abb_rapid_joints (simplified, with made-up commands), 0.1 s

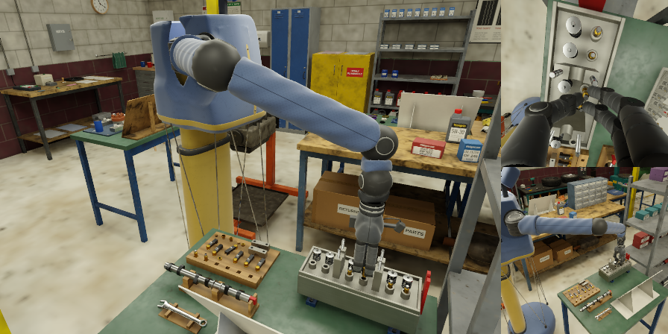R joints 95 36 -121 75 -63 10 -159, 901 -361 142, 1 0 -100, 34 -94 0, 0, tips 0 -12 176, 15 14 178, -15 7 176. Torso joints 888. Camera 1124 -1098 763, -59 70 -41, 77 64 -2
MoveAbsJ [94.7,35.9,-120.5,74.8,-63.4,10.1,-159.3], v10, fine, tool0;
g_MoveTo 0.0;
Set_thumb [0.0,-12.0,176.4];
Set_index [15.2,13.6,178.2];
Set_middle [-15.2,6.8,176.2];
Set_torso [888.0];

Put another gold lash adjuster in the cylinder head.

MoveAbsJ [94.7,35.5,-120.9,75.7,-63.4,8.1,-158.3], v40, fine, tool0;
Set_thumb [0.0,-6.9,174.4];
Set_index [15.2,5.9,175.2];
Set_middle [-15.2,6.9,176.2];
